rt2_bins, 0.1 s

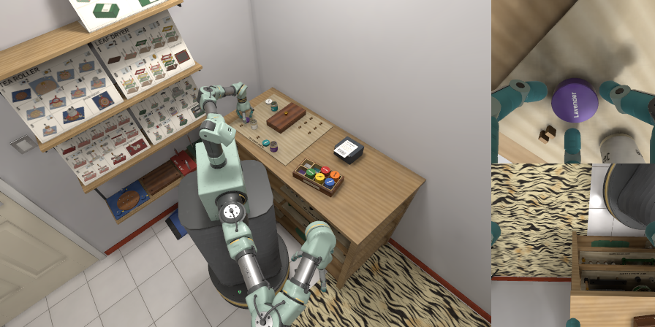R 298 -398 260, 0 0 -100, 0 100 0, 142, tips 0 -82 147, 71 41 147, -71 41 147. L 187 739 34, 0 0 -100, 95 32 0, 58, tips 0 37 147, 32 -18 146, -32 -19 146. Base. Camera 134 -742 1306, -1 65 -76, 98 -16 -14

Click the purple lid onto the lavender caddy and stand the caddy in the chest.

0 128 128 128 128 128 128 0 128 128 128 128 128 128 128 128 128 128 128 128 128 128 128 152 128 128 128 128 128 128 128 128 128 128 128 128
